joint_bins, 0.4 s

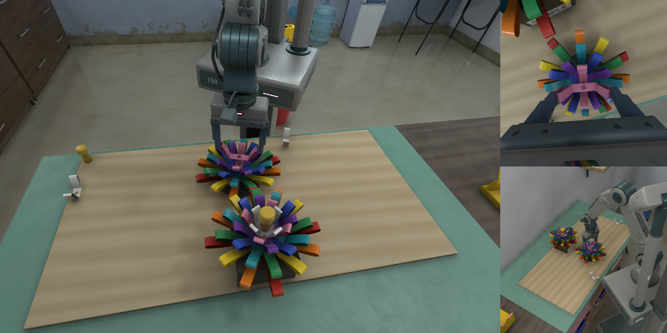R joints -25 26 -5 122 4 32 2, 454 148 131, 1 0 -100, 26 -97 0, 89. Torso joints 593. Base. Camera 866 318 545, -64 -22 -74, -36 93 4

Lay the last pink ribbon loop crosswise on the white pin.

125 135 124 129 134 120 123 199 127 128 128 128
